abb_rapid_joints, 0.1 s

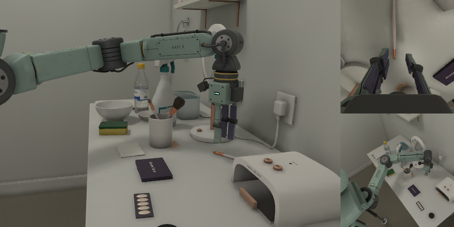R joints -41 97 85 83 -96 -95 13, 806 -9 69, 0 0 -100, -83 -56 0, 38. Torso joints 575. Camera 469 -716 329, 25 94 -25, 97 -25 1
MoveAbsJ [-41.2,96.5,85.3,83.2,-96.1,-95.3,13.3], vmax, fine, tool0;
g_MoveTo 37.8;
Set_torso [575.5];

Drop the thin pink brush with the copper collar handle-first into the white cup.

MoveAbsJ [-41.0,94.7,86.3,82.5,-94.3,-94.1,14.1], vmax, fine, tool0;
